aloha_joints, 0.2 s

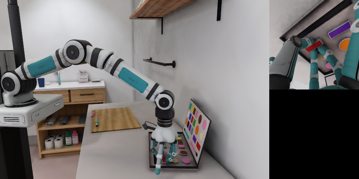R joints 8 61 62 0 57 -12, 743 -96 26, 0 0 -100, 100 6 0, 17, tips 0 -16 147, 104 -34 136, 10 14 147, -9 13 147, -104 -34 136. Torso joints 663. Base. Camera 717 -851 474, -12 97 -20, 99 12 -2
[0.142, 1.067, 1.080, 0.004, 0.992, -0.207, 0.11, 0.000, -0.016, 0.147, 0.104, -0.034, 0.136, 0.010, 0.014, 0.147, -0.009, 0.013, 0.147, -0.104, -0.034, 0.136, 0.663, 0.000, 0.000, 0.000]

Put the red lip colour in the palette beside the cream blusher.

[0.142, 1.068, 1.081, 0.004, 0.990, -0.207, 0.12, 0.000, -0.016, 0.147, 0.103, -0.034, 0.137, 0.011, 0.015, 0.147, -0.010, 0.014, 0.147, -0.104, -0.034, 0.136, 0.663, 0.000, 0.000, 0.000]
